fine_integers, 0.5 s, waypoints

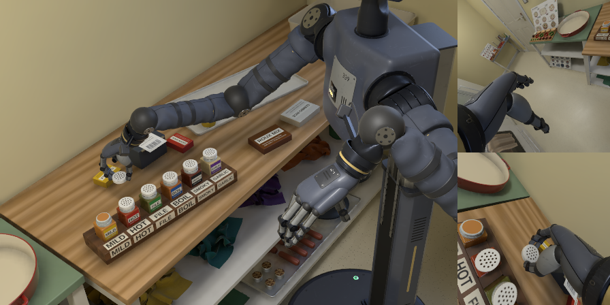R 691 -237 141, -1 -1 -100, 85 -53 0, 37, tips 16 19 124, 24 71 126, 7 72 125, -10 43 56, -22 42 51. L 373 440 463, 0 0 -100, -100 0 0, 96, tips 15 12 123, 21 -106 124, 4 -106 125, -13 -107 122, -28 -104 102. Base. Camera 692 1162 1238, -18 -77 -61, -96 28 -6
69095,-23663,14090,27431,15299,-149,3717,1597,1907,12432,2443,7097,12552,658,7151,12510,-1031,4306,5595,-2197,4164,5088,37335,44013,46342,-22194,22223,-13,9600,1504,1200,12308,2111,-10566,12423,400,-10620,12530,-1255,-10690,12154,-2815,-10437,10222,0,0,0

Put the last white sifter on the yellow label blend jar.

75116,-12567,13960,25331,18653,0,2222,1701,3116,12226,2355,6493,12435,635,6615,12417,-1067,4257,5564,-2139,4123,5124,37342,44006,46324,-22200,22231,-14,9600,1504,1200,12308,2111,-10566,12423,400,-10620,12530,-1255,-10690,12154,-2815,-10437,10222,-3,0,1
